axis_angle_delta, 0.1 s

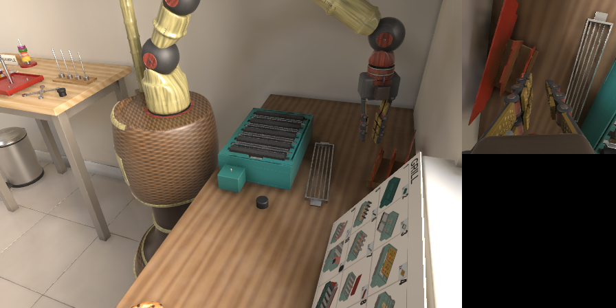R 512 -513 941, 2 -1 -100, -90 44 -2, 22. Base. Camera -136 -1169 1458, 27 79 -55, 93 -36 -6

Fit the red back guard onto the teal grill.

position: 3.9 -2.6 0.4; rotation: -0.08 -0.07 -0.99 10.0
base: 0.0 0.0 0.0
